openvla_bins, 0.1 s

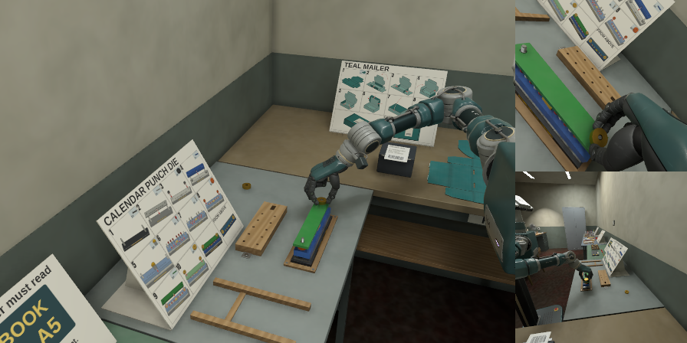R 190 83 1387, 0 88 48, -100 -2 5, 20, tips 15 30 124, 24 64 125, 6 67 125, -10 40 63, -21 40 56. Base. Camera 1632, 0 -87 -49

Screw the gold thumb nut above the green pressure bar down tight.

128 128 128 128 145 138 15 128 131 126 128 126 127 128 127 127 128 128 128 127 128 127 128 128 128
